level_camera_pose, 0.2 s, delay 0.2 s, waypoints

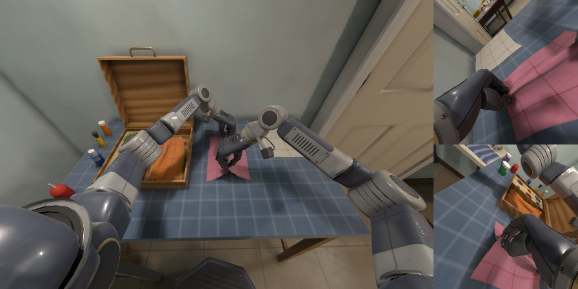R 44 463 340, 0 100 0, -100 0 2, 0, tips 15 45 121, 20 59 124, 4 58 124, -13 56 122, -28 57 109. L 49 507 542, 2 100 0, -100 2 1, 0, tips 15 -39 125, 22 -52 126, 4 -50 125, -12 -47 122, -28 -49 109. Base. Head 14 46. Camera 533, 0 72 69, 100 0 0
R511616335500600500400500502000t500500500i500500500m500500500r500500500l500500500 L512627385502600500400502501000t500500500i500500500m500500500r500500500l500500500 B500500500 E500500

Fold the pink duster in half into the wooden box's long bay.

R511613335500600499400500502000t501504499i500495499m500499499l500501500 L512619385t501483494i498511496m501504498
